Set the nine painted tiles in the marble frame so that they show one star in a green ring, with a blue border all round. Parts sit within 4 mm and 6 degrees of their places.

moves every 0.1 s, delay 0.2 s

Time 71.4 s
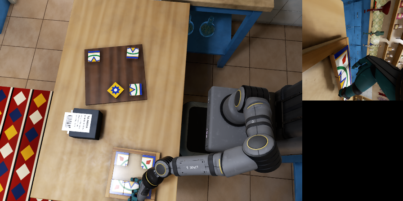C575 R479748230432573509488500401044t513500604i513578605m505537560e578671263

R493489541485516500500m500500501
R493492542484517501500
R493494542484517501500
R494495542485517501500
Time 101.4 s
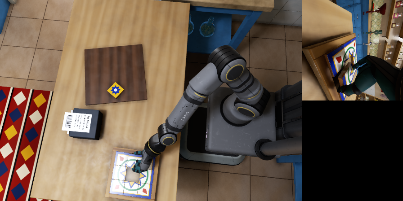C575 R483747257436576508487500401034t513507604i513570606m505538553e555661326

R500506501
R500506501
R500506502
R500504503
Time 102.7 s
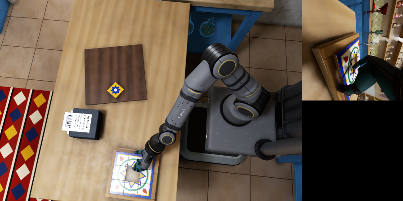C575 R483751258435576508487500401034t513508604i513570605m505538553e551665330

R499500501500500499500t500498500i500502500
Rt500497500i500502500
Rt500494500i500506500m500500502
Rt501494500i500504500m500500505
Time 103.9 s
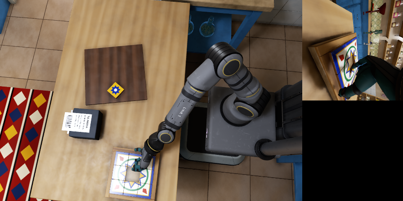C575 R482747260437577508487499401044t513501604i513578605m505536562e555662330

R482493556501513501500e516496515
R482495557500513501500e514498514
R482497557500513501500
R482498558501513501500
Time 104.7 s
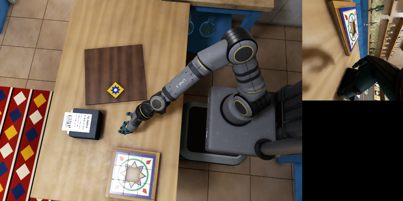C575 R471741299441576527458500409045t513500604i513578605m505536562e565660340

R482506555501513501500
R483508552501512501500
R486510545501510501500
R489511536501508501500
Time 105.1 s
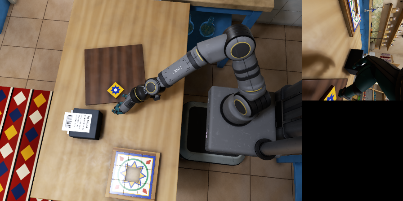C575 R464742320445575537444500417045t513500604i513578605m505536562e565662345

R492511524501506501500
R495509515
R498506506
hold
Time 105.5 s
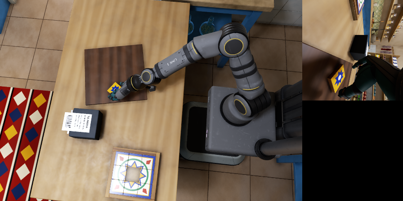C575 R460746334449574544435500424045t513500604i513578605m505536562e563667349

hold
R500501500
R500505500
R500510500
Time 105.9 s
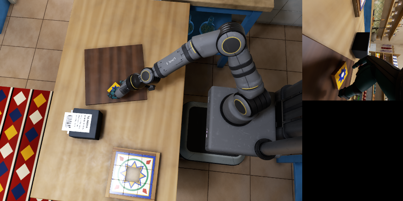C575 R459748335449574545435500424045t513500604i513578605m505536562e563668350

R500513500
R500513500t500503500i500498500
R500509500t500509500i500492500
R500505500t500512500i500488500
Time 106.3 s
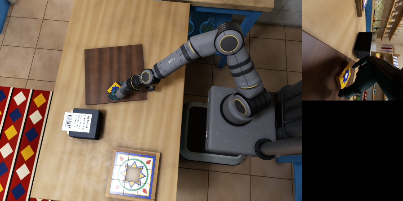C575 R459751335449574545434500424045t513500604i513578605m505536562e562671353

Rt500502500i500499500
Rt500504500i500496500m500500499
Rt501508500i501492500m500500497
Rt501510500i501490500
Rt501511499i501489499m500500497
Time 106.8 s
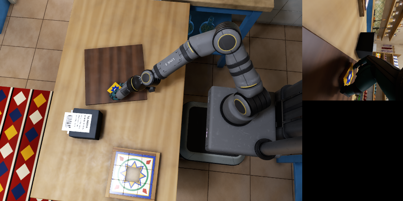C575 R459753335449574545435500424034t512507604i513572605m505536562e561673354

Ri501489499m500500497
hold
R500499500m500500497
R500493500
R500486498
R503479486500498500500m500500498
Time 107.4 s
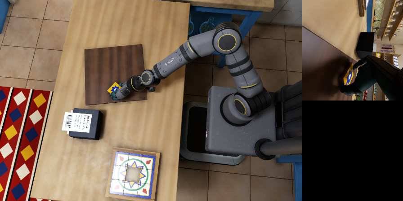C575 R459753335449574545435500424033t513508604i513571605m505536557e561673354

R507476471500495500500
R512478457500492500500
R515482448500490500500m500501499
R516488443499489500500
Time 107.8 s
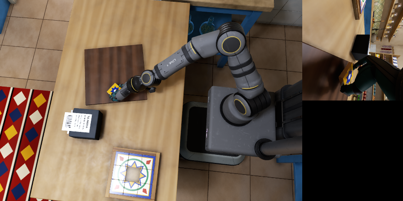C575 R460748333448574544436500424033t513508604i513571605m505536554e563668350

R517491442499488500500
R517493442500488500500e499491485
R517495442500489500500e496492483
R517497440500489500500
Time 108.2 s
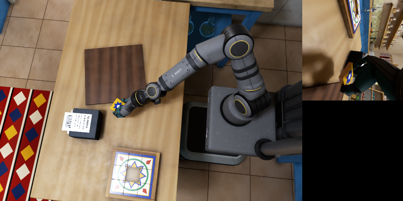C575 R466742311443574536447500415034t513508604i513571605m505537553e565663345

R517498441500489500500
R516499441500488500500
R516500441500488500500
R515502441500488500500
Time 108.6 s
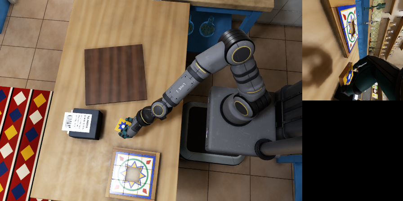C575 R472740289438573528459500409034t513508604i513570605m505537553e563661339

R514502441500489500500e483503478
R513504442499489500500e481505477
R511506444499489500500e480508477
R509509452500490499500e479511481
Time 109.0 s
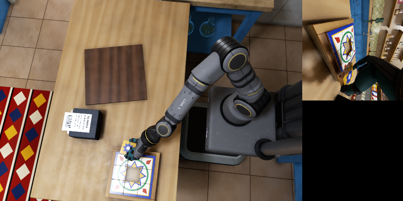C575 R477741267435573519473501404034t513508604i513570605m505537553e557661332

R506509461500492500500e481512484
R504509474500495500500e484512490
R503509484e488511495
R501506493e492507499
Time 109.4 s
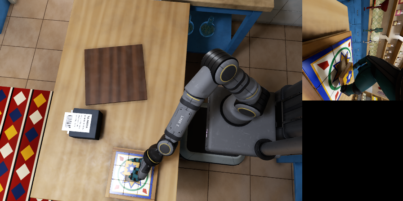C575 R481744249433574511485501401034t513508604i513570605m505537553e550664325

R500503498499499500500e496503500
Re499501501
hold
hold
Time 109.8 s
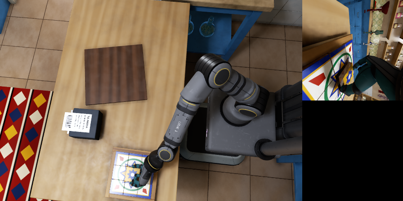C575 R481747244433573509487500401034t513508604i513570605m505537553e547667323

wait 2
R500501501
R500503501
R500503501
R500502500
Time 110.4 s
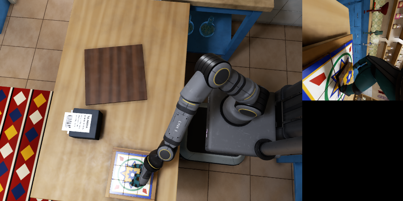C575 R481747244433574508487500401034t513508604i513570605m505537553e547667324

R500502500
R500503500
R500503501
hold
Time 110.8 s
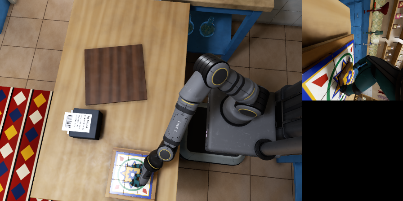C575 R481748244433574508487500401034t513508604i513570605m505537553e546668324

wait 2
Rt500508500i500492500
R500499501500500499500t500503500i500497500
R500499501500500498500t500499500i500501500
Rt500499500i500501500
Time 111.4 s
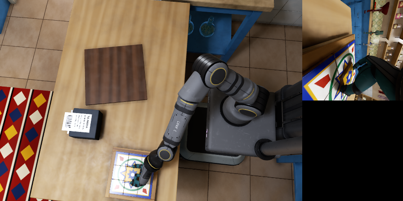C575 R481749244433574508487500401034t513508604i513571605m505537553e545669324

Rt500498500i500502500
R500499501t500498500i500502500
Rt500494500i500505500m500499502
Rt500495500m500500505
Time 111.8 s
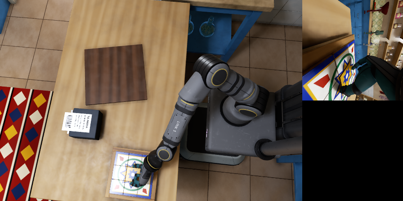C575 R481749244434575508488500401037t513506604i513573605m505537553e546668324

Rt500497500m500499506
R500498501t500497500i500503500m500500505
R500492501t500492500i500508500m500500504
R501484501t500489499i500511499m500500503
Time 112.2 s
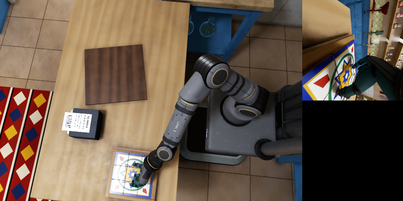C575 R481749244434575508487500401043t513501604i513577605m505536558e546668323

R505470503i500508498
R511459507
R520450511
R526448514
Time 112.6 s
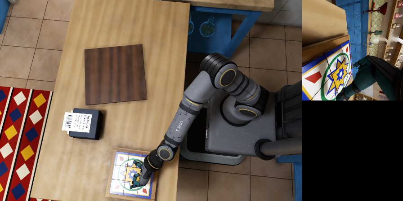C575 R482742245434575508487500401058t513490604i513586605m505536562e550664322

R530451516
R529459516
R524472514
R516483510
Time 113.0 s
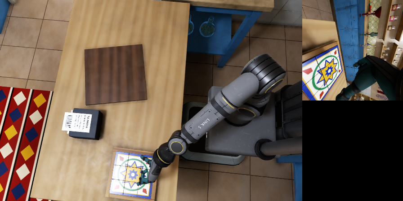C575 R491724249434574508488500401059t513490603i513585605m505536562e575649313

R508492505
hold
hold
hold
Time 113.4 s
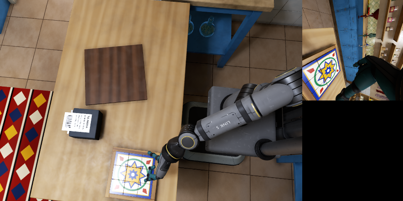C575 R497718252434575508488500401059t513490603i513585605m505536562e593647304

hold
hold
R499500502
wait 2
R499500501
hold
